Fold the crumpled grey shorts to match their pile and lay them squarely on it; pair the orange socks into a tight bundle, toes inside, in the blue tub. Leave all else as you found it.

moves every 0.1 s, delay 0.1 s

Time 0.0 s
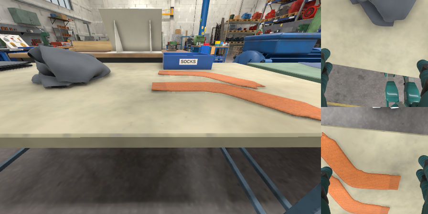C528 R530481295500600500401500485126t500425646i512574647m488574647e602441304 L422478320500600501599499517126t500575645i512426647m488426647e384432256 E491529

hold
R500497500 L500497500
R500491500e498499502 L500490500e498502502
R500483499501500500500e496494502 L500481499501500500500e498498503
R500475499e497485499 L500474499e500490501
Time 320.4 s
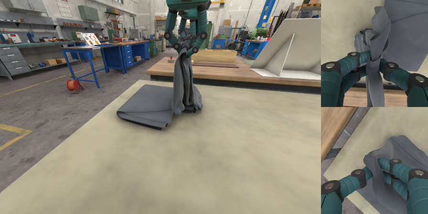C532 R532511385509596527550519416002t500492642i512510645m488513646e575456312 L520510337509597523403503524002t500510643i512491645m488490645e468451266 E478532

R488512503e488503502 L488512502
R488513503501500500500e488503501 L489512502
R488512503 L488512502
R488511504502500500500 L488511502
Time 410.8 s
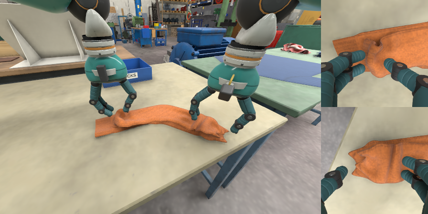C536 R541555306497600502414497551082t500450645i512549646m488549647e608473277 L474551317500600500598500518028t500524645i512478646m488478646e412472281 E500536

R499506500 L501510500
R500507500 L501510500
R500507500 L501509500
R500506500 L501509500
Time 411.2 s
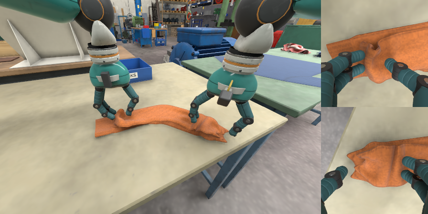C536 R541558306497600502414497551082t500450645i512549646m488549647e608475277 L474555318500600500599500516029t500524646i512478646m488478646e413474281 E500536

R500506500 L501508500
R500505500 L501506500
R500505500 L501505500
R500504500 L500505500
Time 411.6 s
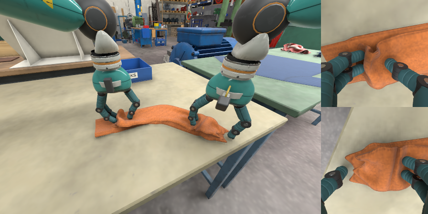C536 R541560306497600502414497551082t500450645i512549646m488549647e608476277 L475558318500600500599500516029t500524646i512478646m488478646e414476281 E500536

hold
R500501500 L500503500
Li500499500
Lm500499500
Lm500499501
Rt500503500i500498500m500499500 Lt500504501i500497501m500496501
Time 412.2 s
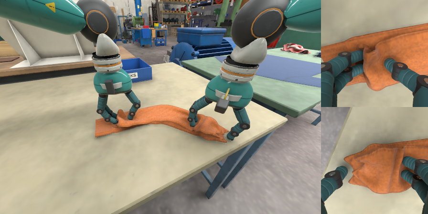C536 R541561306497600502414496551082t500450645i512549646m488549647e607477277 L475559318500600500599499516029t500523645i512477646m488477646e414477281 E500536

R499500501t500507500i500495500m500496500 L498502499500499500500i500496501m500496501
R498500502500500500500t500504500 L497502499500498500500t500507501i500493501m500493501
Rt500509500i500493500m500493500 L497503498499498500500t500507500m500493500
R498500502t500520497i500485499m500485499 L497503498499497501500t500510500i500491500m500490500
R498501502t500532493i500475497m500475497 L496503498500497501500t500509500i500492500m500491500
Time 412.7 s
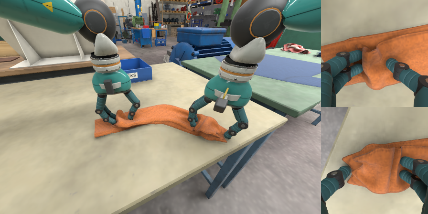C536 R541561306497600502414496551073t500455645i512545646m488546647e607477277 L474559318501600500598499518036t500527645i512474647m488474647e413476281 E500536

R498501501t500532491i500473495m500473495 L496502498500498500500t500510500i500489500m500490500
R498500501500500501500t500520494i500479496m500479496 L497502498500498500500t500509500i500491500
R498500501t500508498i500489498m500489498 L497502498500497500500t500509500i500490500m500491500
R498500502t500492504i500503502m500503502 L497502498500497500500i500492500
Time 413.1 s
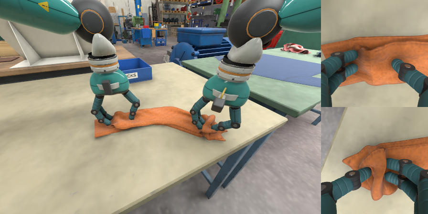C536 R540561307496600502414496551013t500489638i512520643m488520643e607478278 L473559317500600501598500522053t500536645i512466646m488465646e412476281 E500536

Rt500483507i500511504m500510504 L496502498499497500500t500507500i500491500m500492500
R498500501t500475507i500518504m500518504 L496502498499497500500t500506501m500493501
R498500501501500500500t500485504i500511502m500511502 L496502498t500507501i500492501m500492501
R498501502t500488502i500510501m500511501 L497502498500498500500t500505501m500495501
